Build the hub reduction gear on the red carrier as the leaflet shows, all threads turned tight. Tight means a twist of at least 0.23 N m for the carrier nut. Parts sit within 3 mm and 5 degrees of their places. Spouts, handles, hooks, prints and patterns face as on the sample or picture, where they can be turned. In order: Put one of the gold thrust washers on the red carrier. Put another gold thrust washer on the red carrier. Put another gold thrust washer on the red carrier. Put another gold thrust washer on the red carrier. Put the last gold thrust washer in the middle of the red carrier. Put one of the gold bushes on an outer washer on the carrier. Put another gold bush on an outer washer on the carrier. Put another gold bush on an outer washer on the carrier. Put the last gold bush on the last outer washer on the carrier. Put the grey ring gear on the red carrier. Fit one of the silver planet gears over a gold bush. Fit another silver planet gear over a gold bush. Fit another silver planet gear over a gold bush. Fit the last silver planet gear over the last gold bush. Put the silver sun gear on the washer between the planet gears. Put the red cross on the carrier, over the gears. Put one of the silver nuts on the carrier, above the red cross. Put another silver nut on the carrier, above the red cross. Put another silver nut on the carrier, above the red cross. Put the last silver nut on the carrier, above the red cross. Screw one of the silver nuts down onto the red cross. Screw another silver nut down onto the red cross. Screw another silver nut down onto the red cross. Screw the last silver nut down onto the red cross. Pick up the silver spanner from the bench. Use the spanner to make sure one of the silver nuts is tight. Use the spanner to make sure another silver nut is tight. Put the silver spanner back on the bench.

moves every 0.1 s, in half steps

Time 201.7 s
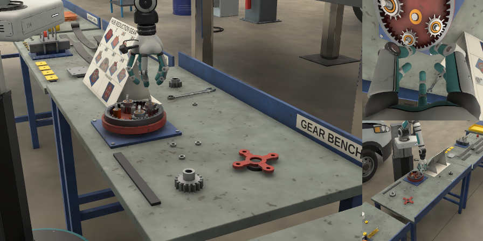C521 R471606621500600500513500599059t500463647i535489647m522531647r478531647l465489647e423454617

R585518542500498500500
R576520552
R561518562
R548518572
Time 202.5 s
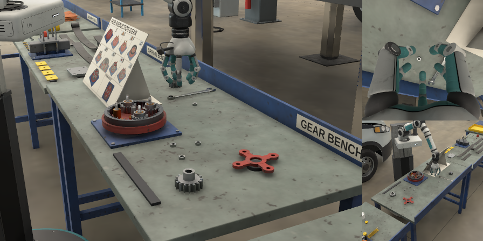C521 R497615652500600499512501599059t500463647i535489647m522531647r478531647l465489647e435473634

R497514607502498499500
R491514608
R486514608
R484512607
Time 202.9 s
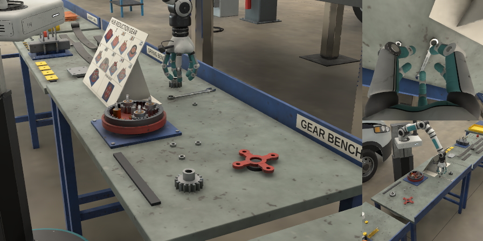C521 R496618676500600499511501599059t500463647i535489647m522531647r478531647l465489647e434480646

R481512606
R480512605
R482514604502498499500
R482516601
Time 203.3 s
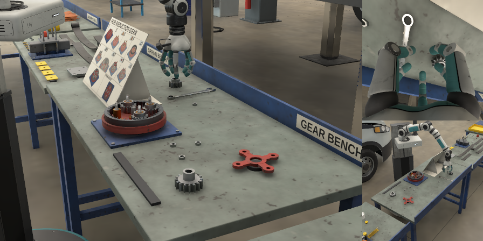C521 R493621696500600499511501599059t500463647i535489647m522531647r478531647l465489647e432488658

R484522584
R487524564
R491522537
R495518516
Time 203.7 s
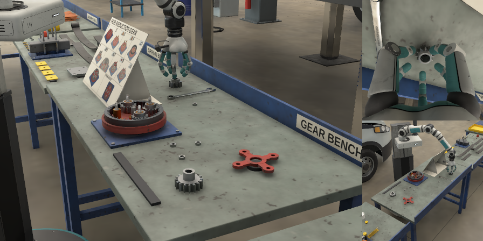C521 R491627714500600500511500599059t500463647i535489647m522531647r478531647l465489647e430497665

R497510504
hold
hold
hold
hold
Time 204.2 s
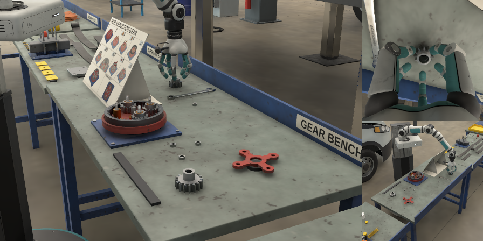C521 R491628715500600500511500599059t500463647i535489647m522531647r478531647l465489647e430499666

R496512500t500503500i498501500m499498500r501498500l502501500
R494524501t500506500i495502500m497496500r503496500l506502500
R493520499t500509500i492503500m495493500r505493500l509503500
Rt500511500i490503500m493491500r506491500l511503500
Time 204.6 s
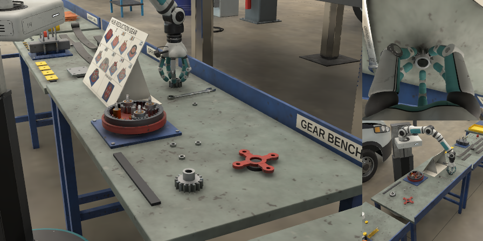C521 R490632715500600500511500599053t500467647i533490647m521528647r479528647l468490647e430502666

Rt500506500i489503500m493490500r507490500l506502500
Rt500506500i494501500m497495500r503496500l506502500
Rt500504500i495501500m497496500r504496500l504502500
R499498498t500504498i496501497m497496497r503496497l506502497
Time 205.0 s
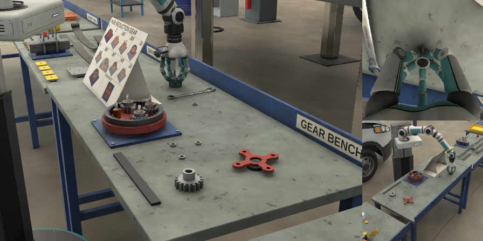C521 R490632715500600500511500599034t500476647i523492647m515520647r485520647l476492647e430502666

Rt500507496i491503495m494492495r506492495l510503494
R499496498t500508496i489504494m492490494r507490494l512504494
R499486498t500506497i492503496m494493496r505492496l509503496
R498474496t500508496i489504494m493491494r506490494l512504494
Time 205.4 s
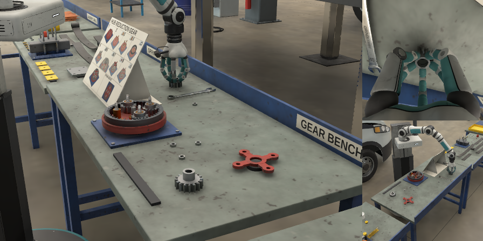C521 R490632715500600500511500599030t500477646i522493646m514518646r486519646l478493646e430501666

R498454492t500509495i487504493m491489493r508489493l514504493
R499436485t500509496i488504494m492489494
R501426470500498500500t500510495i486504493m491488493r509488493l516505492
R504428454t500512494i484505491m490486491r510486491l518505490
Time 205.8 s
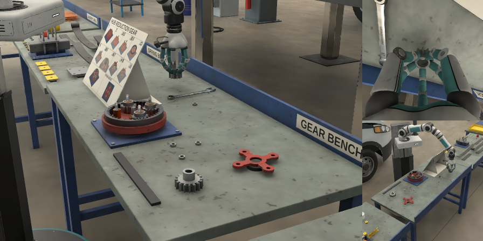C521 R491620712500600500510500599030t500477646i521493646m514518646r486519646l478493646e429491663

R508440436500498500500m489486491r510485491
R510456424500498500500l518505490
R511472412
R513482404498496501500
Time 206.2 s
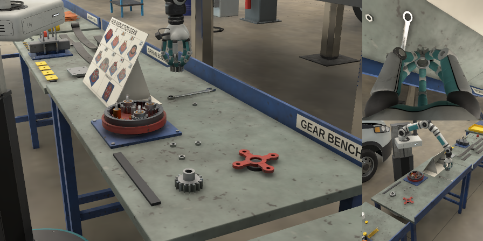C521 R493611696500600501509499600029t500477646i521493645m514518646r486518646l478493646e429479654

R514486397
R515488394500496500500
R512488393
R509488392499498498500
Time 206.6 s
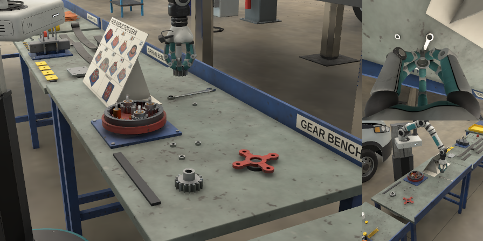C521 R496609677500600501506499600029t500477646i521493645m514518646r486518646l478493646e432473643

R507488391497496499500
R500488393
R495486400500498500500
R486488405500498500500
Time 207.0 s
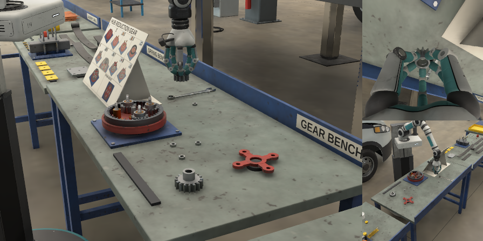C521 R497607651500600500504500600029t500477646i521493645m514518646r486518646l478493646e432467632

R478488410500496500500
R470488412
R462486414498498501500
R454486416497496499500
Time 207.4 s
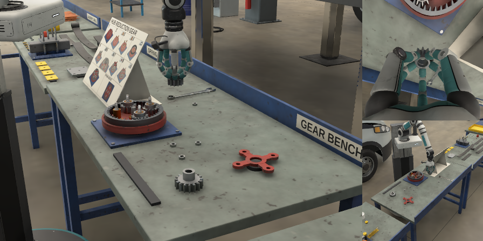C521 R491605632500600500502500600029t500477646i521493645m514518646r486518646l478493646e429461622

R444488423
R438488429500498500500
R430488436500498500500
R426488440500498500500
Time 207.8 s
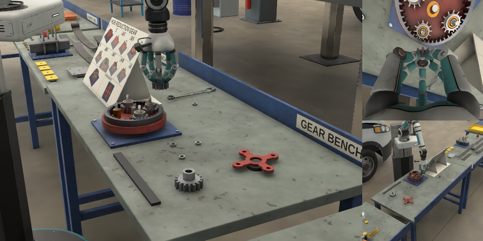C521 R478603617501600500499500600029t500477646i521493645m514518646r486518646l478493646e423454614

R417488441500496500500
R412488439
R410490440498498501500
R414492442498498501500
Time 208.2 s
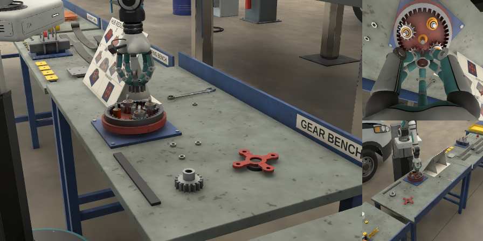C521 R460601604501600500497500600029t500477646i521493645m514518646r486518646l478493646e414447607

R426500452
R442508461
R463514475
R482514487
